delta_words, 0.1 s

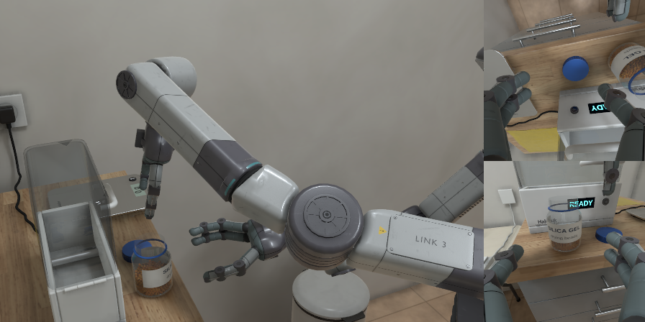R -65 560 754, -96 14 -25, -26 0 97, 103, tips 0 -61 146, 12 59 147, -12 59 147. L -175 499 856, -22 98 -4, 17 0 -99, 85, tips 0 52 146, 12 -50 147, -12 -50 147. Camera 613, 0 44 90, 100 0 0

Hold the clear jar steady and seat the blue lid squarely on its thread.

R left 7 down 1 near 1 tipaway 0 open 1t500500500i500500500m500500500 L left 7 down 13 away 3 ccw 1 tipleft 1t500501501i500500500m500500500
